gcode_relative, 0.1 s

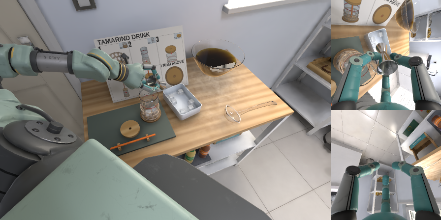R 449 -346 200, 42 -4 -91, 54 82 21, 34, tips 0 -25 146, 21 12 147, -22 13 147. L 455 354 191, 71 -28 -64, 66 -3 75, 25, tips 0 20 147, 19 -11 146, -17 -10 146. Base. Head 35 52. Camera 85 43 631, 50 35 -79, 57 -82 0

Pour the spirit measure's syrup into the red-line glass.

T1 G91 G1 X0.0 Y0.0 Z0.0 A0.0 B0.0 C0.0 S33.8
T2 G91 G1 X0.3 Y0.1 Z-1.6 A-0.5 B-2.5 C-0.1 S10.5
